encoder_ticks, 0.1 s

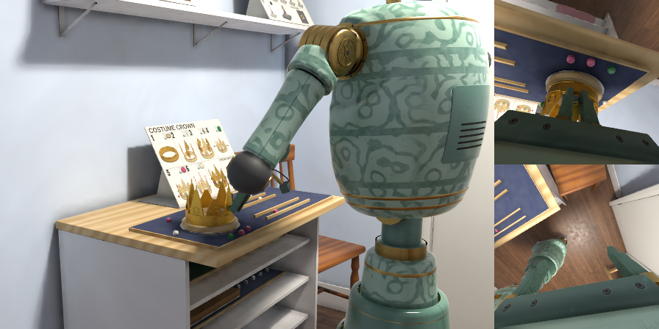R joints 49 86 -24 115 149 -140 82, 351 -448 370, 0 0 -100, 0 -100 0, 110. L joints 12 39 -47 126 34 -108 107, 378 221 81, 51 16 -84, -30 96 0, 14. Torso joints 371. Base. Camera -686 1143 438, 73 -66 -17, -67 -74 0
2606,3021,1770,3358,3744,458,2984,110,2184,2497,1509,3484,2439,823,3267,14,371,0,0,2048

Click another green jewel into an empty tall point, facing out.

2609,3017,1768,3357,3747,452,2989,110,2199,2498,1516,3467,2450,839,3251,0,371,0,0,2048
